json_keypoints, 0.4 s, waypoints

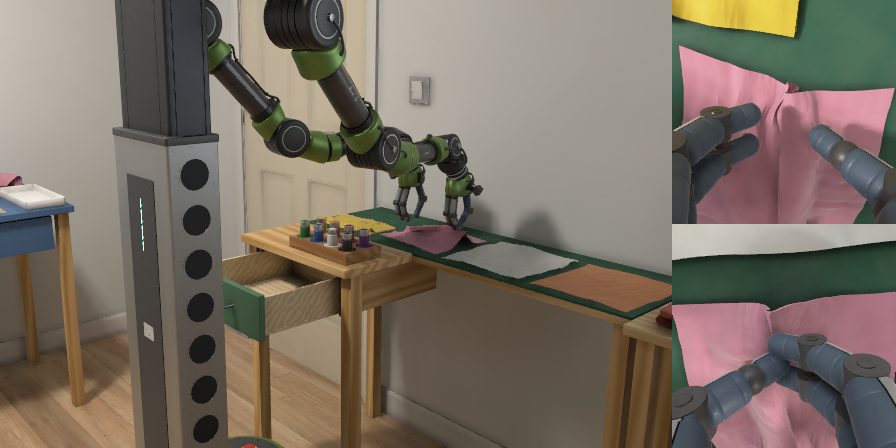R 728 -83 840, -2 0 -100, -100 3 2, 0, tips 0 -5 140, 12 -1 143, -12 -2 145. L 727 100 840, 0 0 -100, 100 3 0, 32, tips 0 25 145, 12 -24 147, -12 -24 147. Base. Camera -813 -1392 1337, 62 75 -24, 77 -64 0
{"right": {"points": [729.9, -83.0, 959.5, 737.9, -83.0, 839.4, 717.9, -82.5, 839.7], "thumb": [0.0, -4.9, 140.2], "index": [11.5, -1.5, 142.5], "middle": [-11.5, -1.8, 145.2]}, "left": {"points": [727.6, 100.1, 959.7, 753.1, 101.1, 839.6, 701.2, 99.8, 839.8], "thumb": [0.0, 25.3, 144.8], "index": [11.5, -23.7, 146.8], "middle": [-11.5, -23.8, 146.9]}, "base": [0.0, 0.0, 0.000]}

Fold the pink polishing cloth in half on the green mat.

{"right": {"points": [729.8, -83.0, 959.3, 737.8, -83.0, 839.2, 717.8, -82.5, 839.5], "thumb": [0.0, 12.3, 130.3], "index": [11.5, -13.8, 135.2], "middle": [-11.5, -22.9, 132.0]}, "left": {"points": [727.7, 100.1, 959.3, 766.0, 101.4, 839.2, 688.5, 99.5, 839.5], "thumb": [0.0, 37.8, 145.3], "index": [11.5, -36.2, 145.9], "middle": [-11.5, -36.4, 146.1]}, "base": [0.2, 0.1, 0.000]}
